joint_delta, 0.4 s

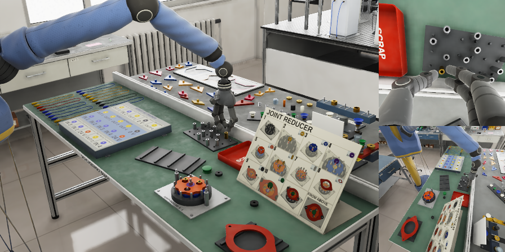R joints -43 118 -6 74 -42 32 42, 602 -944 71, 0 -1 -100, 55 83 0, 15, tips 0 -20 177, 15 18 178, -15 18 178. Torso joints 693. Base. Camera -1157 -1422 905, 85 32 -41, 32 -94 -6

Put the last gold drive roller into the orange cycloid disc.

R463493518487517496503493t500504500i500496500m500497500
